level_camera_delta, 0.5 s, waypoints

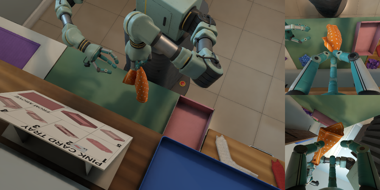R -112 1031 586, 82 28 -50, 52 0 86, 49, tips 0 -33 147, 28 16 147, -28 16 146. L 7 846 493, 0 100 1, 100 0 6, 0, tips 0 9 145, 0 -4 145, -10 -1 144. Base. Camera 1191, 3 92 39, 100 -3 0

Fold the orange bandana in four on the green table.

R500500500500500500501t500500500i500500500m500500500 L500500500500500500528t500477485i474520473m528512479 B500500500
